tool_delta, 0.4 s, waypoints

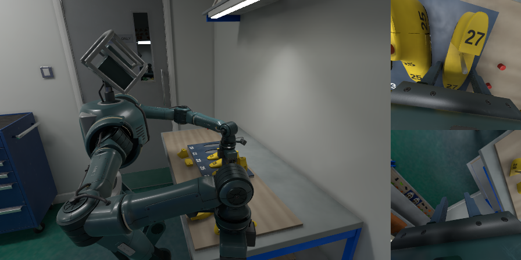R 59 441 331, 0 100 0, 10 0 99, 39. L 129 540 878, -2 100 -1, 23 -1 -97, 66. Base. Camera 579, -1 35 94, 100 4 0

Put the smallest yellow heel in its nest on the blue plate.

R500500500 L500500485501501499504 B499500500
